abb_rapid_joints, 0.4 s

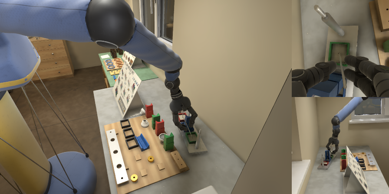R joints 89 40 -123 82 -59 -20 -33, 883 -458 844, 24 -31 -92, -93 18 -30, 13, tips 0 -19 176, 15 17 178, -15 18 178. Torso joints 843. Base. Camera 462 -1011 1471, 27 79 -54, 94 -34 -4
MoveAbsJ [88.6,39.9,-122.6,81.8,-59.1,-19.9,-32.8], vmax, fine, tool0;
g_MoveTo 13.4;
Set_thumb [0.0,-18.7,176.3];
Set_index [15.2,17.0,178.0];
Set_middle [-15.2,17.5,177.9];
Set_torso [842.9];
Set_base [0.0,0.0,0.0];

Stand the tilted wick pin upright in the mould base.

MoveAbsJ [88.3,38.1,-123.0,81.2,-61.2,-21.4,-30.9], vmax, fine, tool0;
g_MoveTo 0.0;
Set_thumb [0.0,-11.9,176.4];
Set_index [15.2,8.9,178.1];
Set_middle [-15.2,9.3,178.0];
Set_base [0.0,-0.1,0.0];
